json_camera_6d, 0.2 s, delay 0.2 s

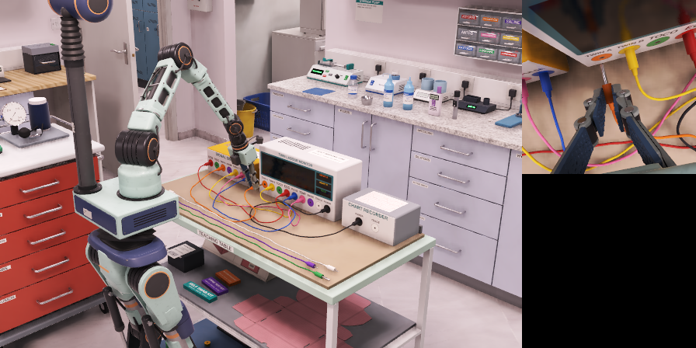R -31 39 2539, 25 78 57, 69 27 -67, 12. Base. Camera 1036, 0 -93 -36
{"arm": {"position": [-0.031, 0.039, 2.539], "rotation": [0.681, -0.562, 0.469, 0.687, 0.269, -0.675], "gripper": 0.012}, "base": [0.000, 0.000, 0.000]}

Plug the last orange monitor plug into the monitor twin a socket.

{"arm": {"position": [-0.028, 0.040, 2.539], "rotation": [0.682, -0.564, 0.465, 0.686, 0.273, -0.675], "gripper": 0.000}, "base": [0.000, 0.000, 0.000]}
